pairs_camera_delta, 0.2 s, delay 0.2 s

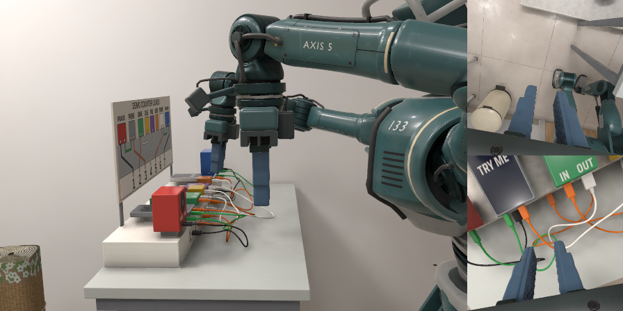R -41 29 1246, -10 98 18, 30 -14 94, 22. L 39 53 677, 3 99 14, 9 -15 99, 22. Base. Camera 392, -3 -99 -14

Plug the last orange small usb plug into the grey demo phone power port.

R: position x=+84 y=-11 z=+36 rotation rx=+0.0 ry=+8.9 rz=+0.3 | base forward=+0 left=+0 turn_left=+0.0
